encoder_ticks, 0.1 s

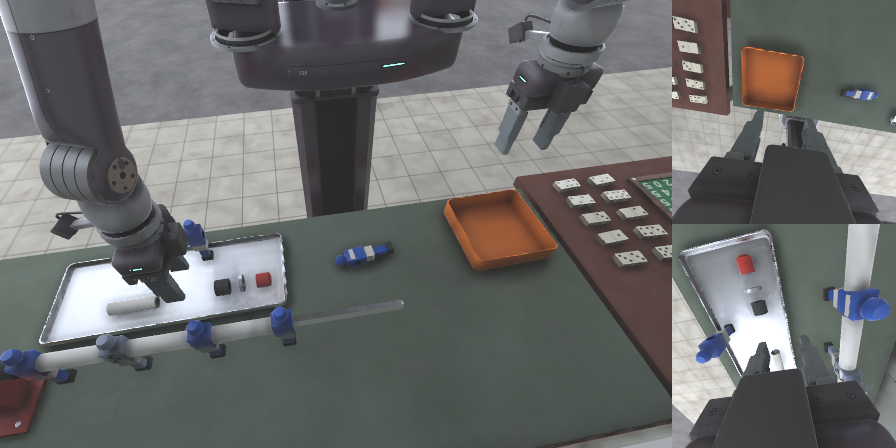R joints 21 38 30 86 -1 25 -111, 440 -340 939, 1 -1 -100, 100 1 1, 45. L joints 9 9 26 119 0 25 -9, 351 234 1054, 1 0 -100, 0 -100 0, 56. Torso joints 819. Base. Camera 733 -126 1390, -62 9 -78, 16 99 -2
2292,2484,2395,3025,2035,2329,786,45,2149,2153,2348,3407,2046,2327,1948,56,819,0,0,2048

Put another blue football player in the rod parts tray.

2206,2456,2383,3036,2045,2361,862,45,2149,2153,2348,3407,2048,2327,1946,56,819,0,0,2048
